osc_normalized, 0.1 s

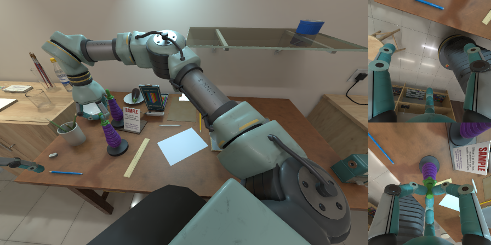R 600 -78 199, 0 0 -100, -25 -97 0, 10, tips 0 -14 132, 12 6 132, -10 6 132. L 479 201 210, 0 0 -100, 0 -100 0, 142, tips 0 82 147, 71 -41 147, -71 -41 147. Base. Head -41 43. Camera 88 -53 550, 55 -48 -68, -66 -75 0

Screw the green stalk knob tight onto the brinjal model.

[0.002, 0.006, -0.001, 0.000, 0.003, -0.321, 1.00, 0.000, 0.000, 0.000, 0.000, 0.000, 0.000, 0.000, 0.000, 0.000, 0.000, 0.000, 0.000, 0.000, 0.000, 0.000, -1.00, 0.000, 0.000, 0.000, 0.000, 0.000, 0.000, 0.000, 0.000, 0.000, 0.000, 0.000, 0.000, 0.000, 0.000]
